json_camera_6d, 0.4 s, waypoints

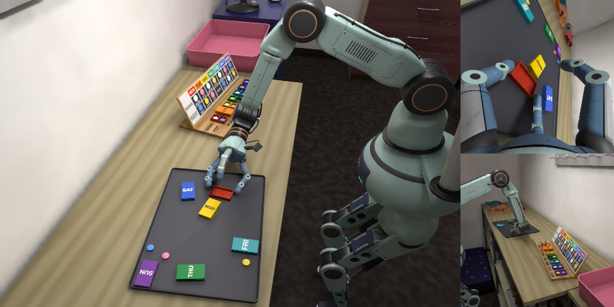R -22 85 982, -29 84 -45, -88 -42 -23, 84, tips 0 -50 146, 44 25 147, -43 25 147. Base. Camera 741, 0 -77 -64
{"arm": {"position": [-0.022, 0.085, 0.982], "rotation": [0.387, -0.332, -0.860, -0.877, -0.422, -0.232], "gripper": 0.084, "thumb": [0.000, -0.050, 0.146], "index": [0.044, 0.025, 0.147], "middle": [-0.043, 0.025, 0.147]}, "base": [0.000, 0.000, 0.000]}

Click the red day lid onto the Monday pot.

{"arm": {"position": [-0.022, 0.091, 0.987], "rotation": [0.388, -0.331, -0.860, -0.876, -0.422, -0.232], "gripper": 0.084, "thumb": [0.000, -0.050, 0.146], "index": [0.044, 0.025, 0.147], "middle": [-0.043, 0.025, 0.147]}, "base": [0.000, 0.000, 0.000]}
